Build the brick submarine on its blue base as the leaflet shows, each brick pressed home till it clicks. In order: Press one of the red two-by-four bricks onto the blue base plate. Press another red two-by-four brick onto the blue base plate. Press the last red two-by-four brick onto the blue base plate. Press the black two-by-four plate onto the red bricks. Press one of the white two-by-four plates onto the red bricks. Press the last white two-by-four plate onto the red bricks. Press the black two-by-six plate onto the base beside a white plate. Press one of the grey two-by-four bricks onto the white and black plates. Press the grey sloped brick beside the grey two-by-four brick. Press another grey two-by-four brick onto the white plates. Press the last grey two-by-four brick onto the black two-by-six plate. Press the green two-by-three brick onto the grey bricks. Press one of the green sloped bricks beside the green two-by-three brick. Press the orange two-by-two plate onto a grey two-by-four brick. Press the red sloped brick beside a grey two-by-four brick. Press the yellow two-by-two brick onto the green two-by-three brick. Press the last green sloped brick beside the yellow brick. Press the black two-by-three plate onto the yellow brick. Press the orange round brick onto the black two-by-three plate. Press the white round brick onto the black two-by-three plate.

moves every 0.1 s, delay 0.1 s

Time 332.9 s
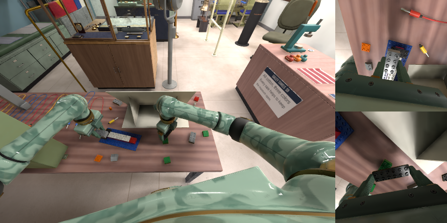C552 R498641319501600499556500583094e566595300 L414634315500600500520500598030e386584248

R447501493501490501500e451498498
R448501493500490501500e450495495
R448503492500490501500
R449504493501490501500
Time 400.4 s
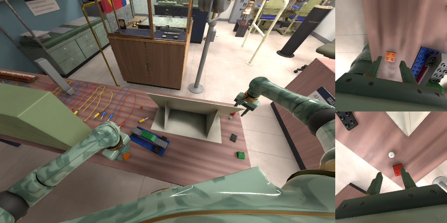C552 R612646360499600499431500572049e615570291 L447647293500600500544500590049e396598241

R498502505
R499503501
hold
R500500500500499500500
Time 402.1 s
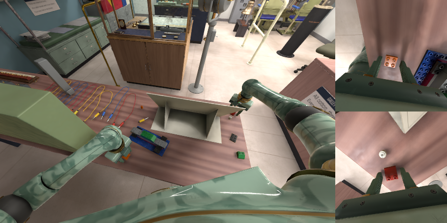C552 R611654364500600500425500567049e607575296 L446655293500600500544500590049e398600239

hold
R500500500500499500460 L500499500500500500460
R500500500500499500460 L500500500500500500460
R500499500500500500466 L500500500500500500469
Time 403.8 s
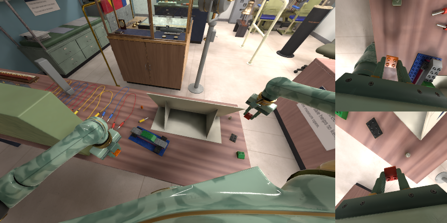C552 R618633341501600501437500578030e630555276 L438640293500600500544500590031e389592240

R495457465499508501500
R489456467499507501500
R483455471499507501500
R478455476499507501500 L500500500
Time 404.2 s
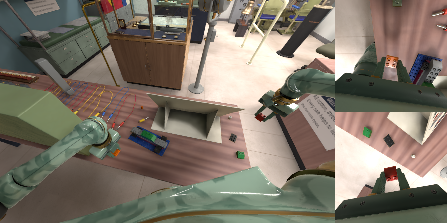C552 R613612325500600501448500585030e636530261 L438640293500600500544500590031e389592240

R473456482499507500500
R468457486499508500500
R463459490499508501500
R460462493500507501500e499503507
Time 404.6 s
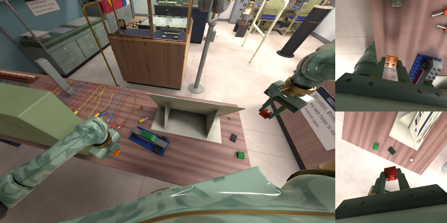C552 R600593319501600500458500591030e635522258 L438640293500600500544500590031e389592240

R457465496500507501500
R455469498499507501500e498538532
R461478498499507501500e494568541
R469486500500506501500e487572542 Le502503499
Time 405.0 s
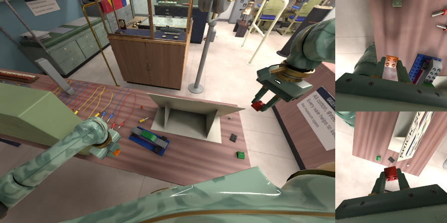C552 R582580317500600499467501595030e634538269 L438640293500600500544500590031e389592240

R471489501500504500500e481546540
R464494498501504499500e479520538
R455505494501506500500e478510536
R452517490500507501500e480507531
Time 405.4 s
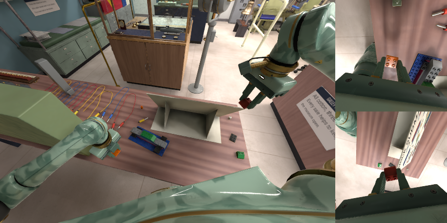C552 R569579317501600500473500596030e628551282 L438640293500600500544500590031e389593239

R456527487500507501500e481509525
R461534485500507501500e480517521
R463537484500508501500
R463539485500508501500
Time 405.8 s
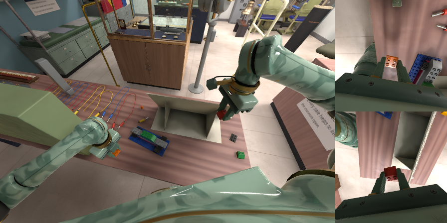C552 R549593310501600500486500599030e616558295 L438640293500600500544500590031e389593239

R462539486500507501500
R461538487500507501500
R460536489500508501500e464536511
R458535491500508501500e461537508
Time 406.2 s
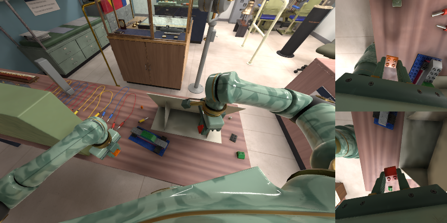C552 R534608305501600500495500600030e606568301 L438640293500600500544500590031e389593239

R456533493500507501500e459533506
R454530496500507501500e456529504
R452527499500508501500e454527502
R451524501500508501500e453523500
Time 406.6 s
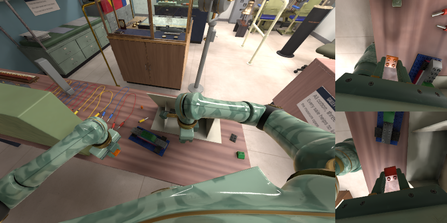C552 R515622302501600500506500600030e587582304 L438640293500600500544500590031e389593239

R449521505500507501500e452519499
R452516507500507501500e455514498
R460511507500508501500e462509497
R471506506500507501500
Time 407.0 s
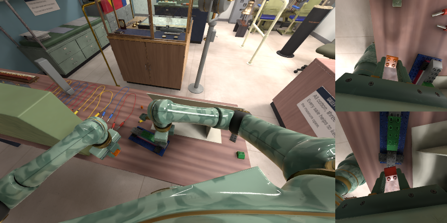C552 R494630304501600500517500599030e567590304 L438640293500600500544500590031e390593239

R481503504500505501500
R489501503500504501500
R496500501500502501500
hold
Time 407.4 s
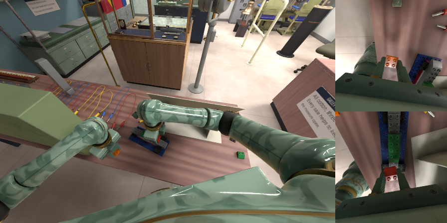C552 R487632306500600500524500597030e558591304 L438640293500600500544500590031e390593239

hold
hold
R500500500 B498498495
B490491482
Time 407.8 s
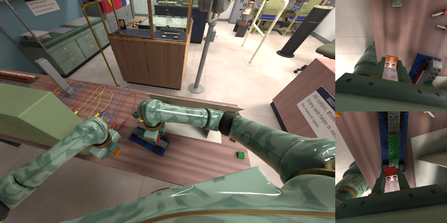C552 R487632306500600500524500597030e558591304 L438640293500600500544500590031e390593239

B481483465
B473477451
B470475444
B471476446
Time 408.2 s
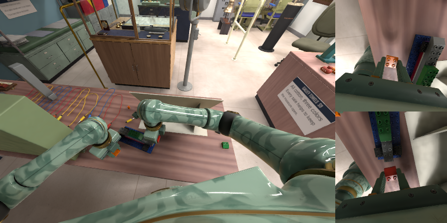C552 R487632306500600500524500597030e553591306 L438640293500600500544500590031e387593238

B477480457
B486487474
hold
hold
